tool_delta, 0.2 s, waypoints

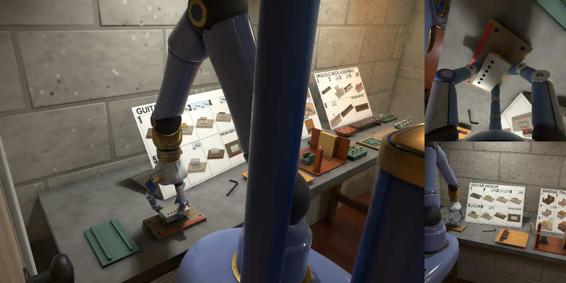R -101 487 696, 3 100 -4, -62 5 79, 49, tips 0 -36 147, 26 17 145, -26 16 146. Base. Camera 529, 1 38 92, 100 -2 0

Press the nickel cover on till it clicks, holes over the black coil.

R500500501500500500485t500511497i497492498m500494499 B500500500
